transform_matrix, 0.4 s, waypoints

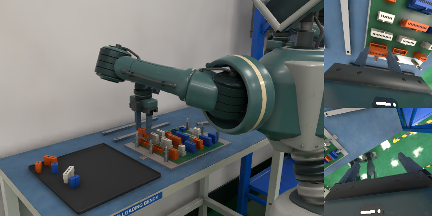R 363 -357 272, -1 0 -100, -12 -99 0, 110. L 519 186 74, 1 0 -100, -98 -18 0, 51. Base. Camera -439 720 483, 81 -52 -29, -54 -84 1
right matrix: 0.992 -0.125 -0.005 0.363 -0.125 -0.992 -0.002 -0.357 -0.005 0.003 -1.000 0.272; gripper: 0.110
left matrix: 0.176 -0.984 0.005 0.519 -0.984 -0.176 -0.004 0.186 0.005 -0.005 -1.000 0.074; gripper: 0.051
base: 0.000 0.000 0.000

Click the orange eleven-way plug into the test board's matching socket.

left matrix: 0.175 -0.984 0.005 0.518 -0.984 -0.175 -0.004 0.187 0.005 -0.004 -1.000 0.064; gripper: 0.041
